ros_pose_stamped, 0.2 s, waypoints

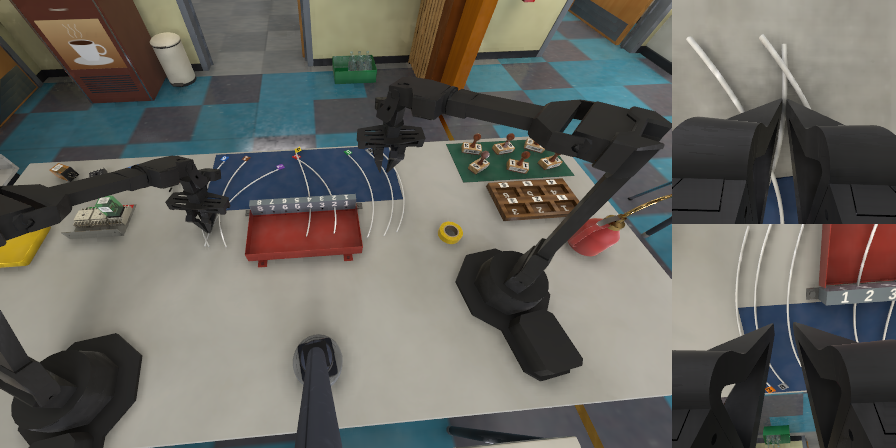R 382 -253 151, 1 2 -100, 16 99 2, 16. L 399 231 10, -18 6 -98, 34 94 0, 3. Camera -91 -16 654, 55 -13 -83, -23 -97 0
right_pose: {position: {x: 0.3820, y: -0.2528, z: 0.1511}, orientation: {x: 0.078, y: 0.997, z: 0.012, w: 0.002}}
right_gripper: {position: 0.0160}
left_pose: {position: {x: 0.3990, y: 0.2308, z: 0.0104}, orientation: {x: -0.171, y: -0.981, z: -0.016, w: 0.095}}
left_gripper: {position: 0.0029}

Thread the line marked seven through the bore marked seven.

right_pose: {position: {x: 0.3820, y: -0.2528, z: 0.1510}, orientation: {x: 0.078, y: 0.997, z: 0.012, w: 0.002}}
right_gripper: {position: 0.0159}
left_pose: {position: {x: 0.3854, y: 0.2250, z: 0.0112}, orientation: {x: -0.172, y: -0.980, z: -0.015, w: 0.097}}
left_gripper: {position: 0.0000}
